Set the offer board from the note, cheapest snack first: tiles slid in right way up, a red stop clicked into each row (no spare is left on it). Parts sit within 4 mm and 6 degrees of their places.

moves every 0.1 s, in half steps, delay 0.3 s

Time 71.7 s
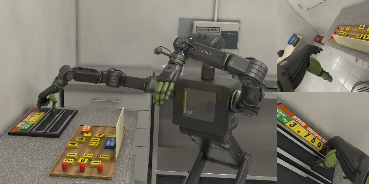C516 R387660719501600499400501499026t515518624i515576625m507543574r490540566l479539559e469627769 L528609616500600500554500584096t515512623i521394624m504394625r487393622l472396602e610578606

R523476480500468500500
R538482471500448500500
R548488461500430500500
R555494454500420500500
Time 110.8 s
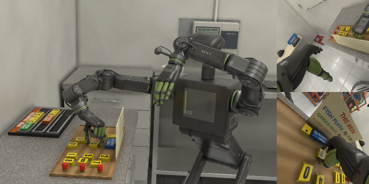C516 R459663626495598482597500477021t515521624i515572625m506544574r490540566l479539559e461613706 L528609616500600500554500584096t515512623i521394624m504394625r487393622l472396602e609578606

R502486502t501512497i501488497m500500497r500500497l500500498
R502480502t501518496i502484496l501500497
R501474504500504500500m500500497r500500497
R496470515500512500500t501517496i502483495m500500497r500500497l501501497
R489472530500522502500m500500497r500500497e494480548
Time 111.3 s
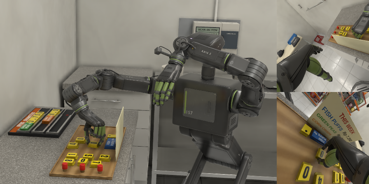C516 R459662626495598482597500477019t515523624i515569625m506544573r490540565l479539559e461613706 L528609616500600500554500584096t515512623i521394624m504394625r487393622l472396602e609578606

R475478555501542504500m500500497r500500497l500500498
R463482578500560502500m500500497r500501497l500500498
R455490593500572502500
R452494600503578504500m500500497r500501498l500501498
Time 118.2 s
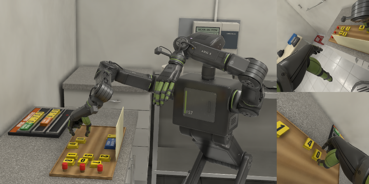C516 R442657636501598520400500507027t515518624i516575625m506544574r490540566l479539560e465602702 L528609616500600500554500584096t515512623i521394624m504394625r487393622l472396602e609578606

hold
R502498500
hold
hold
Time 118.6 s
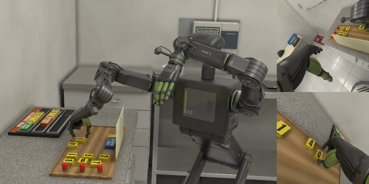C516 R442658636501598520400500507027t515518624i516575625m506544574r490540566l479539560e465603701 L528609616500600500554500584096t515512623i521394624m504394625r487393622l472396602e609578606

hold
R504506501
R504514501
R504514501502500502500
R504510501t500505500i499497500
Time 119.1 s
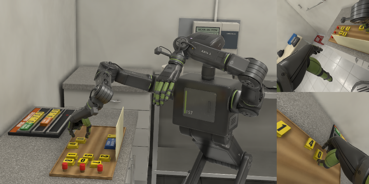C516 R442659635501598520400500507027t515518624i516575625m506544574r490540566l479539560e465603701 L528609616500600500554500584096t515512623i521394624m504394625r487393622l472396602e609578606

R504506499500500500500
R502502500i500497500
Rt500504500i500497500
Ri500497500
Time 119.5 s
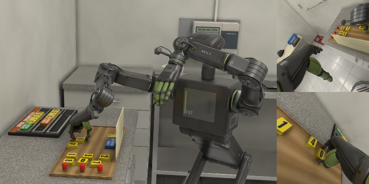C516 R443662636501598521400500507024t515520624i515574625m506544574r490540566l479539560e464604701 L528609616500600500554500584096t515512623i521394624m504394625r487393622l472396602e609578606

R502492502t500499500i500500501
R502486502t501505499i501495499r500500499l500500499
R502478502t501511498i502489498m500500497r500500497l500500498
R501474504t501517496i502484496l501500497
R496472515m500500497r500500497
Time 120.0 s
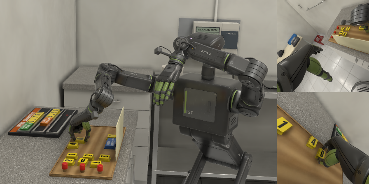C516 R442662635501598520400500507020t515523624i515572625m506544574r490540566l479539560e464604701 L528609616500600500554500584096t515512623i521394624m504394625r487393622l472396602e609578606

R489470530t501517496i501484496m500500497r500500497l501501497
R477476555500500498500m500500497r500500497
R467484579499500496500m500500497r500500497l500500498e483498576
R460490594499500496500m500500497r500500497l500500498
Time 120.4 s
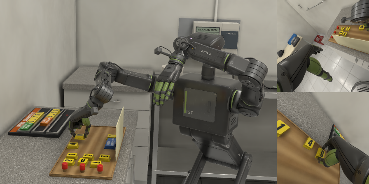C516 R442658637501598520400500507017t515525624i516571625m506544571r490540563l479539557e464603703 L528609616500600500554500584096t515512623i521394624m504394625r487393622l472396602e609578606

R457494603501500496500
R455496605501502496500m500500497r500501497l500501498
R455496605499502496500
R455496605499500496500
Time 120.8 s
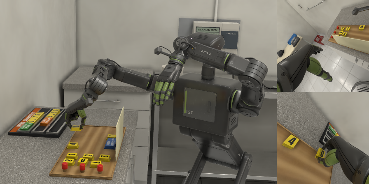C516 R434654653503598520400502507017t515525624i515570625m506544567r490540560l479540554e461603719 L528609616500600500554500584096t515512623i521394624m504394625r487393622l472396602e609578606

R455498605501500496500m500501498r499501499l500501499
R455498605
R455496605500500498500
R455496605499500496500r500502499
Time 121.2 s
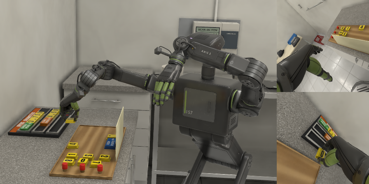C516 R424654676507598519400506507017t515525624i515570625m506544564r490541557l479541552e460610741 L528609616500600500554500584096t515512623i521394624m504394625r487393622l472396602e609578606

R455496605501502496500
R455496605501502496500
R455498605
R457500601500500498500
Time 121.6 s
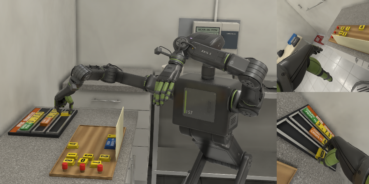C516 R413653699510598519401509508018t515525624i515570625m506545562r490542556l478542551e463619758 L528609616500600500554500584096t515512623i521394624m504394625r487393622l472396602e609578606

R462502594500500498500
R470504572502500498500
R478508550502500498500e506518509 Le494500503
R490506526
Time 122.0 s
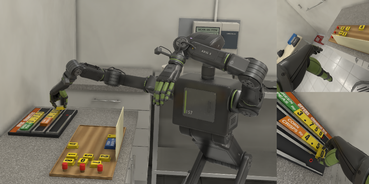C516 R403653723513597519401512508018t515525624i514570625m506545562r490543556l478542551e468626767 L528609616500600500554500584096t515512623i521394624m504394625r487393622l472396602e610578606

R497506509
R500504502
R502502500
hold
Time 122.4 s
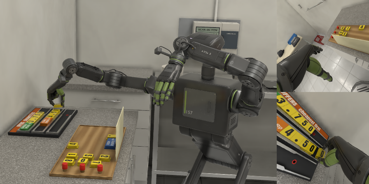C516 R397655735515597519401514508018t515525624i514570625m506545562r490543556l478542551e470630770 L528609616500600500554500584096t515512623i521394624m504394625r487393622l472396602e610579606

hold
hold
R504504497
R503510495502500502500
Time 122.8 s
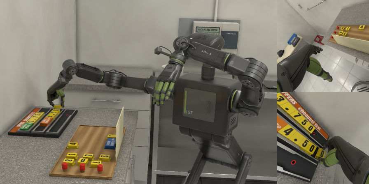C516 R397656735515597519401513509018t515525624i514570625m506545562r490543556l478542551e470630770 L528609616500600500554500584096t515512623i521394624m504394625r487393622l472396602e610579606

R503510495
R501506496
R497500492
R494498489500500502500
R501500484500500514500
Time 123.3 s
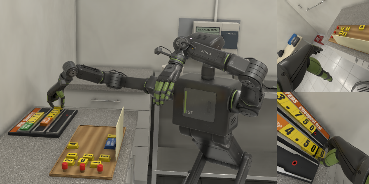C516 R397658734514597521401513509018t515525624i514570625m506545562r490543556l478542551e470630771 L528609616500600500554500584096t515512623i521394624m504394625r487393622l472396602e610579606

R508502476503500528500
R506502462502500522500t501518495
R504500451
R500498453
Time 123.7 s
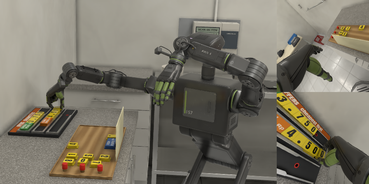C516 R397659732510597521401509509018t515524624i515570625m506545562r490543556l478542551e470630771 L528609616500600500554500584096t515512623i521394624m504394625r487393622l472396602e610579606

R500496464t500513497i502488498
R502496477t501504499i501496499
R502498489t500499500i500501500
Rt501496500i500502500
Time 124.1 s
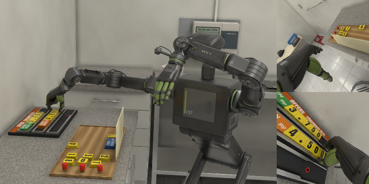C516 R397660723501598522400499508018t514525624i515570625m506545562r490543556l478542551e469628769 L528609616500600500554500584096t515512623i521394624m504394625r487393622l472396602e610579606

Rt500495500i499504500
Ri500503500
R502496500t500497500i500501500m500499503r500498502l500499501
R502496502i501500500m500499506r500499504l500499503
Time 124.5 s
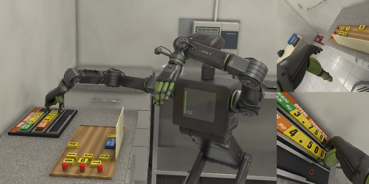C516 R397660720501598522400499508021t514523624i515572625m506545562r490543556l478542551e468626767 L528609616500600500554500584096t515512623i521394624m504394625r487393622l472396602e610579606

R503494516m500500507r500497505l500499503
R505494530498500498500i500501500m500500506r500499506l501498506
R510494535498498498500t501499500m500500505r500500504l500500503
R514494536498496500500m500499504r500501503l500500503
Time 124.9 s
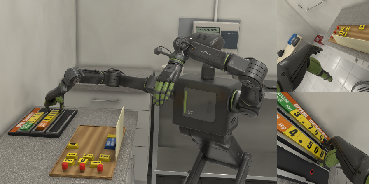C516 R397660720501598521400499508026t514519624i515575625m506544566r490541558l478541552e468626767 L528609616500600500554500584096t515512623i521394624m504394625r487393622l472396602e610579606

R526496522500492500500r500500502l500500502
R536500506500488500500r500500502
R530500497500488500500
R519504491r500500501l501500501
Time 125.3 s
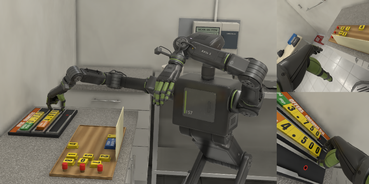C516 R398659726502598520400500507027t515518624i515576625m506544572r490541563l478540557e471631772 L528609616500600500554500584096t515512623i521394624m504394625r487393622l472396602e610579606

R506504479500498500500
R500500467
R500498465
R501498469
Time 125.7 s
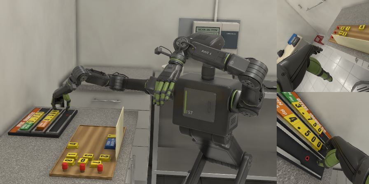C516 R404660727500598520400500500027t515518624i515576625m506543574r490541566l478539559e474634775 L528608616500600500554500584096t515512623i521394624m504394625r487393622l472396602e610579606

R500498476
R501496480
R500496486
R501498492
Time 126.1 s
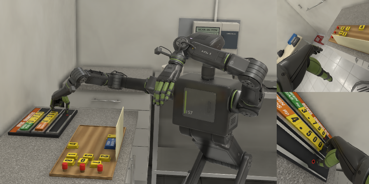C516 R403661720500598520400500499027t515518624i515576625m506543574r490541566l479539560e471631772 L528609616500600500554500584096t515512623i521394624m504394625r487393622l472396602e610579606

R502498500
R503498506i501500500
R503498506
hold
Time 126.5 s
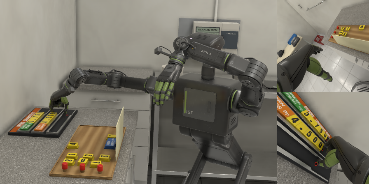C516 R403661717500598520400500500027t515518624i514576625m506543574r490541566l479539560e470629770 L528609616500600500554500584096t515512623i521394624m504394625r487393622l472396602e609579606

hold
R502490500
R504484499t500506500i500495500
R509478494498496500500t500512500i500489500
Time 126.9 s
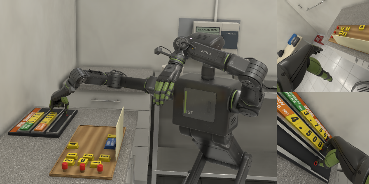C516 R403661718500598520400500499027t515518624i515576625m506543574r490541566l479539560e470630771 L528609616500600500554500584096t515512623i521394624m504394625r487393622l472396602e610579606

R518474487498492500500i500489500
R536476471494482499500t500510500i501489500
R553482454489472498500t500500499i500498500e507516507
R571490439487462498500t500506498i500493498m500500499r500500499l500500499e510522512
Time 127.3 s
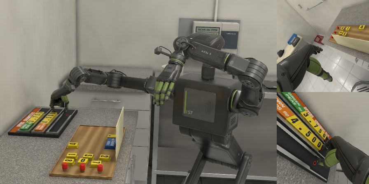C516 R403659717500598520400500499022t515521624i515573625m506543574r490541566l479539560e470629770 L528609616500600500554500584096t515512623i521394624m504394625r487393622l472396602e610579606

R581494431485456496500t500502500i500496500m500500501r500499500l500499500e510520512
R585496426485454495500t500501501i500497501l500500501e508514509
R586498424484454493500t500500501r500500501l500500501e502506502
R586498422484452491500t500503501e500500498
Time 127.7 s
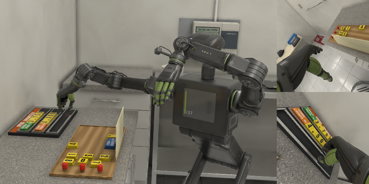C516 R415655707497599513402500478007t515531623i516562625m507543574r490541566l479539559e471632772 L528609616500600500554500584096t515512623i521394624m504394625r487393622l472396602e610579606

R586498422486452488500t500506499i501493498m500500499r500501499l500500499e495494495
R584496422486452488500t500502500i500499500r500500499
R584498422488452488500i500501500
R584498422489452486500r500500501
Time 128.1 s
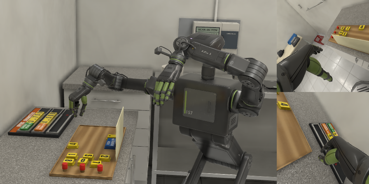C516 R431655693499600502414500449004t515532624i516559626m507543575r490540566l479539560e472634773 L528609616500600500554500584096t515512623i521394624m504394625r487393622l472396602e609579606

R584500421489452484500m500500501
R584500421491454483500l500500501
R582500421491454483500
R578500424493454483500e478444441
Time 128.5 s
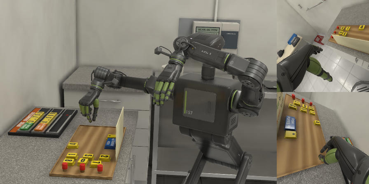C516 R450654676509599495438501422000t515536624i516557625m507543574r490540565l479539559e469628769 L528609616500600500554500584096t515512623i521394624m504394625r487393622l472396602e609579606

R573502428495458485500e479446435
R559504441496468489500e484460442
R543510458496478490500
R523508478497488494500
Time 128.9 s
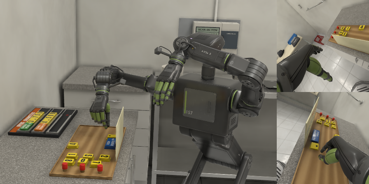C516 R471655657526597495474502404000t515535624i516558625m507543575r490540566l478539560e464618758 L528609616500600500554500584096t515512623i521394624m504394625r487393622l472396602e609579606

R511506492500494498500
R504504499
R502502500
R502500500
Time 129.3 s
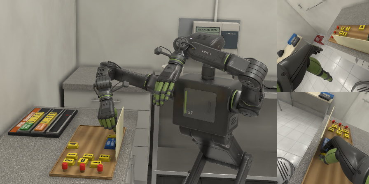C516 R480657648533595499492502400000t515535624i516558625m507543575r490540566l478539560e461612748 L528609616500600500554500584096t515512623i521394624m504394625r487393622l472396602e609579606

hold
hold
R508500501498502500500
R513504502
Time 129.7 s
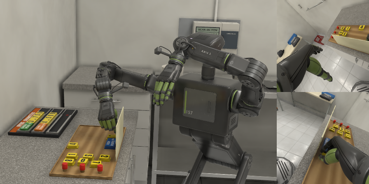C516 R481658647533594500493502400000t515535624i516558625m507543575r490540566l478539560e461612748 L528609616500600500554500584096t515512623i521394624m504394625r487393622l472396602e609579606

R512508500
R508510501
R504512499
R502512500
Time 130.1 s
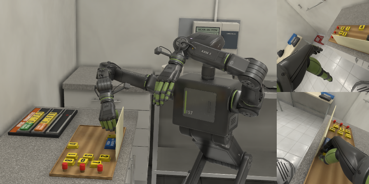C516 R482659647533594498492501400000t515535624i516558625m507543575r490540566l478539560e461612748 L528609616500600500554500584096t515512623i521394624m504394625r487393622l472396602e609579606

R502508502
R500502502
R494498501
R488498502
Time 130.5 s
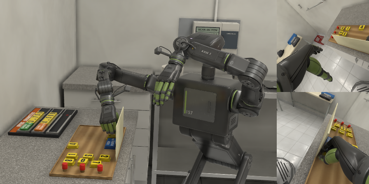C516 R482661647533594498492501400000t515535624i516558625m507543575r490540566l478539560e461613748 L528609616500600500554500584096t515512623i521394624m504394625r487393622l472396602e609579606

R484498503
R478498502
R476498502
R478498502
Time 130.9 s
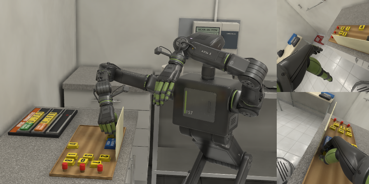C516 R480662648533594498492501400000t515535624i516558625m507543575r490540566l478539560e461613748 L528609616500600500554500584096t515512623i521394624m504394625r487393622l472396602e609579606

R482496501
R488496502
hold
R504494501t500494500i499506500
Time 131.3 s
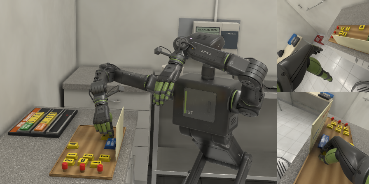C516 R475662648533594498492501400000t515535624i516558625m507543575r490540566l478539560e461614749 L528609616500600500554500584096t515512623i521394624m504394625r487393622l472396602e609579606

R508486501t500483500i499518500
R508480499t500495500i499505500
R506480499t500488500i500512500
R504482501t500481500i500519500
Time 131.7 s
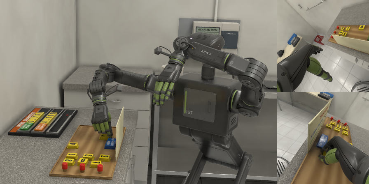C516 R474662648533594498492501400002t515534624i516559625m507543575r490540566l478539560e461615749 L528609616500600500554500584096t515512623i521394624m504394625r487393622l472396602e609579606

Rt500470500i500530500
hold
hold
hold
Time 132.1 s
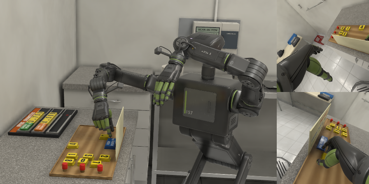C516 R474658648533594498492501400036t515512625i515583626m507543575r490540566l478539560e461614749 L528609616500600500554500584096t515512623i521394624m504394625r487393622l472396602e609579606

R504494499
R503490495500500502500
R503488483501500504500
R505486471501498506500
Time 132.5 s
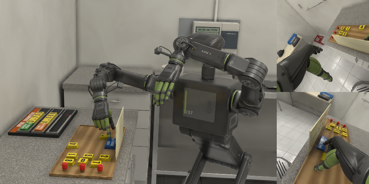C516 R474658648533594498492501400062t515494624i515599626m507543575r490540566l478539560e461614749 L528609616500600500554500584096t515512623i521394624m504394625r487393622l472396602e609579606

R508490452500498510500e496468454
R509494437500498512500e497460438
R510500441500498510500
R508506454499498508500
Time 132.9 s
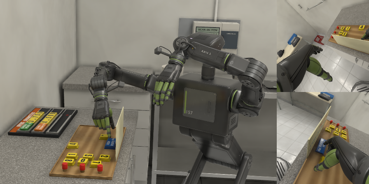C516 R475656643530595499493501400062t515494624i515599626m507543575r490540566l478539560e460611745 L528609616500600500554500584096t515512623i521394624m504394625r487393622l472396602e609579606

R503506473499500506500
R502504489
R502502500
R504502501
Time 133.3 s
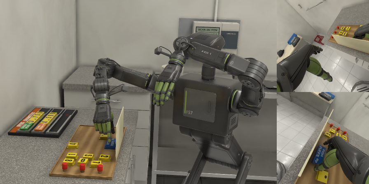C516 R476657631523597500494501400062t515494624i515599626m507543575r490540566l478539560e460605732 L528609616500600500554500584096t515512623i521394624m504394625r487393622l472396602e609578606

hold
hold
R502498500
hold
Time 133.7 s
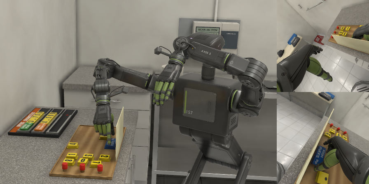C516 R476658631522598499494501400062t515494624i515599626m507543575r490540566l478539560e460604731 L528609616500600500554500584096t515512623i521394624m504394625r487393622l472396602e609578606

hold
R500508502502500500500
R500518502
R502518502
R502512502t500505500i500496500
R502506500
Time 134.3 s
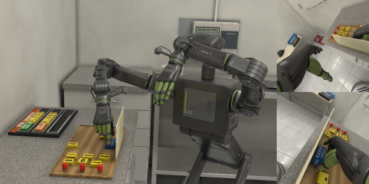C516 R476659631522597500494501400062t515494624i515599626m507543575r490540566l478539560e460605730 L528609616500600500554500584096t515512623i521394624m504394625r487393622l472396602e609578606

R502502500t500504500
Rt500499500
Rt500506501i500495501m500500499r500500499l501500499
R502494502t500513501i500488501m500500497r500500497l501500497
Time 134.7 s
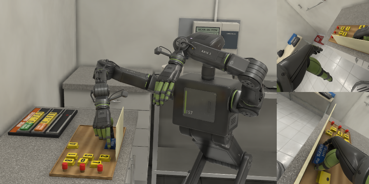C516 R475662631522597500494502400056t515498625i515596626m507543575r490540566l478539560e459606730 L528609616500600500554500584096t515512623i521394624m504394625r487393622l472396602e609578606

R502488502t500519501i501482502
R502478502i501483501m500500497r500500497l501500497
R501472504i501483501m500500497r500500497l501500497
R492468514m500500497r500500497
R479470530m500500497r500500497l500500498
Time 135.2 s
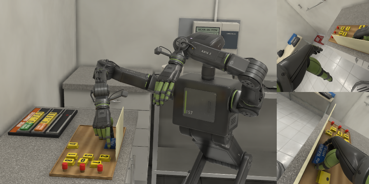C516 R475662631522597500494502400053t515500625i515594626m507543572r490540564l479539558e459606730 L528609616500600500554500584096t515512623i521394624m504394625r487393622l472396602e609578606

R463476557500500498500m500500497r500500497l500500498e503514554
R453484579499500496500e507524574
R445490595501500496500m500500497r500501497l500501498
R441494604501500496500
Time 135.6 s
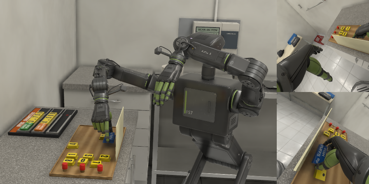C516 R474656633522598500494502400053t515500625i515593626m507543569r490540561l480539555e460606734 L528609616500600500554500584096t515512623i521394624m504394625r487393622l472396602e609578606

R439498604
R439498604501502496500t501518501m500501498r499501499l500501499
R437496606
R437496606501500496500
